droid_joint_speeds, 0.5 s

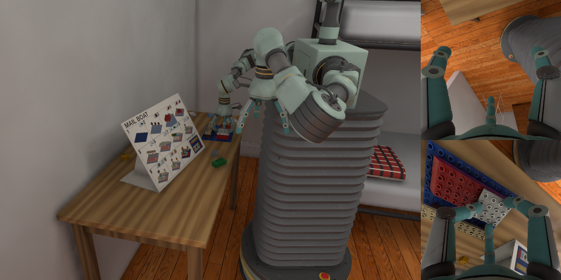R joints 65 63 -95 120 92 -89 8, 365 -323 50, -1 -3 -100, 19 98 -4, 51, tips 0 -26 144, 34 15 146, -34 15 147. L joints 86 63 -55 140 -124 145 -67, 300 286 343, 0 0 -100, 0 -100 0, 142, tips 0 82 147, 71 -41 147, -71 -41 147. Torso joints 340. Base. Camera 482 1143 714, -3 -90 -44, -100 2 2

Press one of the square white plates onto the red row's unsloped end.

[0.00, -0.01, 0.00, 0.00, 0.00, 0.00, 0.02, 0.74, 0.000, 0.000, 0.000, 0.000, 0.000, 0.000, 0.000, 0.000, 0.000, 0.00, 0.00, 0.00, 0.00, 0.00, 0.00, 0.00, 0.00, 0.000, 0.000, 0.000, 0.000, 0.000, 0.000, 0.000, 0.000, 0.000, 0.000, 0.000, 0.000, 0.000]
